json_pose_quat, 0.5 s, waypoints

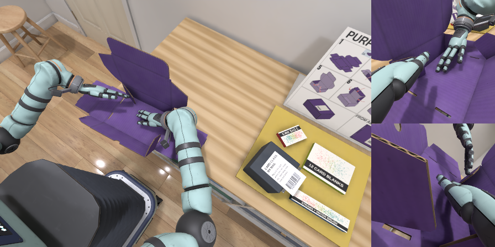R 465 -62 787, -15 8 -99, 8 99 7, 24, tips 47 87 62, 22 120 82, 4 129 85. L 416 110 841, -31 -58 -75, -88 48 0, 24, tips 46 -87 63, 22 -120 82, 4 -127 89. Base. Camera 328 -293 1440, 32 20 -93, 56 -83 1
{"right": {"position": [0.465, -0.062, 0.787], "rotation": [0.078, -0.035, -0.996, -0.037], "gripper": 0.024, "thumb": [0.047, 0.087, 0.062], "index": [0.022, 0.120, 0.082], "middle": [0.004, 0.129, 0.085]}, "left": {"position": [0.416, 0.110, 0.841], "rotation": [0.302, 0.478, -0.805, 0.179], "gripper": 0.024, "thumb": [0.046, -0.087, 0.063], "index": [0.022, -0.120, 0.082], "middle": [0.004, -0.127, 0.089]}, "base": [0.000, 0.000, 0.000]}

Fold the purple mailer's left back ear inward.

{"right": {"position": [0.464, -0.066, 0.777], "rotation": [0.085, -0.035, -0.996, -0.010], "gripper": 0.010, "thumb": [0.048, 0.087, 0.062], "index": [0.022, 0.120, 0.083], "middle": [0.003, 0.102, 0.105]}, "left": {"position": [0.410, 0.123, 0.837], "rotation": [0.281, 0.445, -0.833, 0.171], "gripper": 0.026, "middle": [0.004, -0.130, 0.081]}}
